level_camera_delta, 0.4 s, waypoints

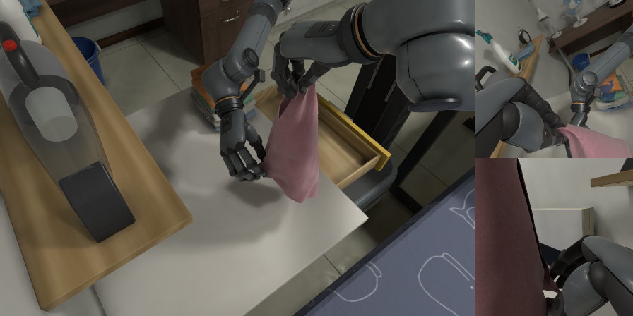R 54 603 400, 61 66 -44, -37 -25 -89, 23, tips 17 27 123, 25 66 125, 6 67 124, -14 67 121. L 97 352 392, -4 99 12, 82 10 -56, 0, tips 15 -40 124, 24 -52 125, 6 -50 126, -13 -47 121. Base. Camera 1496, 0 82 57, 100 0 0

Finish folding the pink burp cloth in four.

R500500499500500500495t500504500i500496500m500496500r500496500 L500500500t504474490i499515494m500508496r500500500 B500500500
